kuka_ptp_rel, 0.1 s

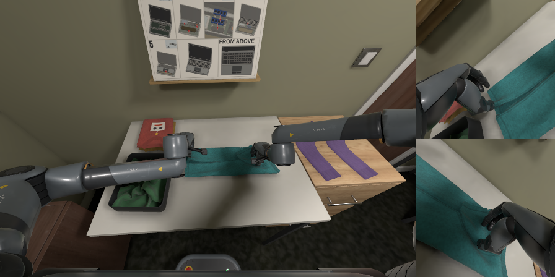R joints 83 68 -114 104 -146 34 -89, 541 -226 25, 3 0 -100, 100 6 3, 32, tips 17 23 123, 26 71 125, 6 71 124, -15 71 121. L joints 44 52 -74 116 14 -70 85, 550 82 82, 8 -1 -100, -100 2 -8, 32, tips 17 -23 124, 26 -71 125, 6 -71 124, -15 -71 121. Torso joints 738. Base. Head 0 49. Camera 128 0 641, 66 0 -75, 0 -100 0

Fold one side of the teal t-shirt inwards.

R: PTP_REL {A1 -0.18, A2 0.18, A3 0.12, A4 0.43, A5 -0.39, A6 0.27, A7 0.26}
R: GRIP(31.9)
L: GRIP(31.9)
